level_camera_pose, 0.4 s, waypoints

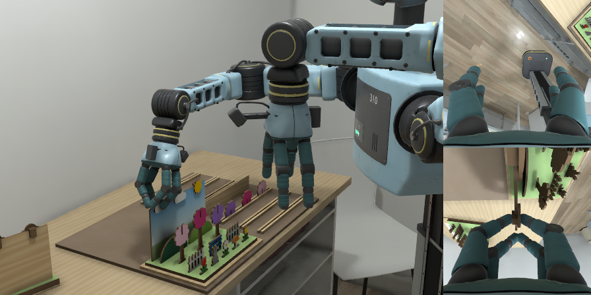R -150 517 1254, -17 93 -34, 86 -3 -51, 6, tips 19 -12 130, 19 9 130, -19 6 130, -19 -3 130. L 99 341 901, 0 100 0, -12 0 99, 112, tips 19 66 131, 19 -66 131, -19 -66 131, -19 66 131. Base. Camera 676, 0 30 95, 100 1 0
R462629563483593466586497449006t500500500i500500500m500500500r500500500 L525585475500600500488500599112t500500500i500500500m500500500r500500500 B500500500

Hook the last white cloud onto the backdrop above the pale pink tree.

R463630563483593466586497449000t500524487i500462471m500464473r500536471
